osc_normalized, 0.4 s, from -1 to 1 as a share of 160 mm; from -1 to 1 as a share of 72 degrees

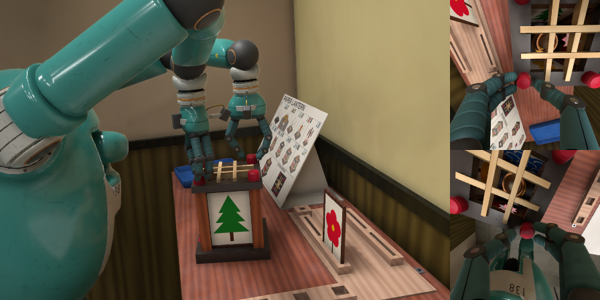R 330 -48 214, -2 0 -100, 15 -99 -1, 27, tips 0 -23 145, 12 22 147, -12 22 147. L 475 31 212, 0 0 -100, -94 34 0, 26, tips 0 22 146, 12 -21 147, -12 -21 147. Base. Camera 193 -922 506, 22 94 -27, 97 -25 -9

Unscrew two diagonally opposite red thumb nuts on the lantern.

[-0.002, 0.003, -0.037, -0.002, 0.000, -0.009, 0.74, 0.000, 0.023, 0.000, 0.000, -0.016, 0.000, 0.000, 0.006, -0.003, 0.000, 0.001, -0.033, 0.000, 0.000, -0.008, 0.93, 0.000, -0.019, -0.003, 0.000, 0.029, 0.000, 0.000, 0.003, -0.005, 0.000, 0.000, 0.000]
